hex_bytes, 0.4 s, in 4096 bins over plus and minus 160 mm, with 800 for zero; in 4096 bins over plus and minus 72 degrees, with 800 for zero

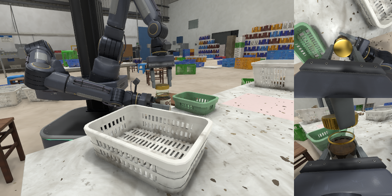R 75 223 647, 98 17 -9, -9 0 -100, 69. L 57 134 649, 3 99 -17, -98 0 -18, 59. Camera 634, -1 28 96, 100 5 0

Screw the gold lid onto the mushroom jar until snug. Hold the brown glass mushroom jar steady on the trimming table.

8008008008008008007647D87DA87E8008008008BF
